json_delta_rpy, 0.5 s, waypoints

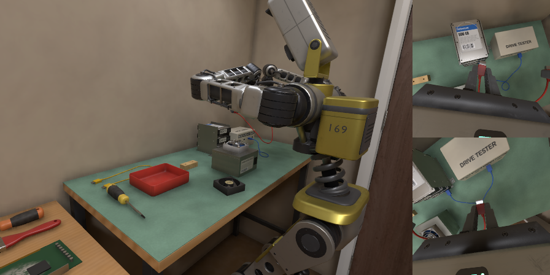R 407 -303 1050, 15 -2 -99, -18 -98 0, 17. L 442 -127 1059, 51 -20 -84, -37 -93 0, 17. Base. Camera -234 774 1184, 67 -70 -23, -71 -70 5

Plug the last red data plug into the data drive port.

{"right": {"position": {"x": 5.5, "y": -20.5, "z": -95.5}, "rotation": {"roll": 0.0, "pitch": -0.5, "yaw": 14.2}, "grip": 0.00}, "left": {"position": {"x": -3.3, "y": -28.8, "z": -105.2}, "rotation": {"roll": -0.2, "pitch": -0.1, "yaw": 22.7}, "grip": 0.00}}
